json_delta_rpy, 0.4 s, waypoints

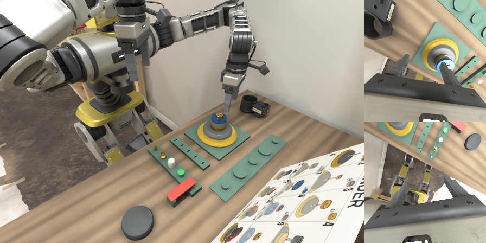R 230 -52 1072, 0 0 -100, 50 -87 0, 92. L 399 200 901, 0 0 -100, 17 -99 0, 78. Base. Camera 639 -371 1289, -50 60 -63, 78 63 -1

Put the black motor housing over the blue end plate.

{"right": {"position": {"x": -0.3, "y": -0.2, "z": -0.1}}, "left": {"position": {"x": 3.3, "y": 37.6, "z": -5.0}, "rotation": {"roll": 0.1, "pitch": 0.0, "yaw": 36.5}}, "base": {"forward": -0.1, "left": 0.0, "turn_left": 0.0}}
